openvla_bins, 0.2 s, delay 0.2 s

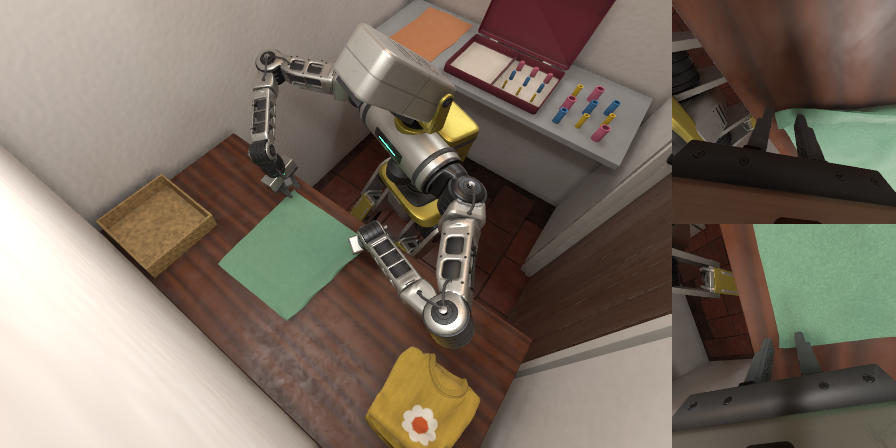R -146 -114 1179, 32 44 84, -60 78 -19, 30. L 96 63 1082, 3 17 99, -95 31 -3, 30. Base. Camera 1811, 3 -51 -86

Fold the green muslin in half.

123 119 122 129 123 133 85 133 130 115 121 140 139 87 128 128 128
